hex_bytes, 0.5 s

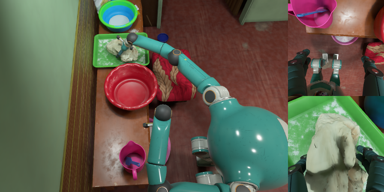R -154 1341 1077, -35 87 34, 51 -12 85, 105, tips 0 -62 145, 12 60 147, -12 60 146. L 77 1141 403, 0 100 0, -5 0 100, 126, tips 0 75 145, 12 -74 147, -12 -74 147. Camera 1382, 0 88 47, 100 0 0

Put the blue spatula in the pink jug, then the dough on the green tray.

80380757380080080000080076A7FC8008A88008008AE800800800800800800800000800800800800800800800800800
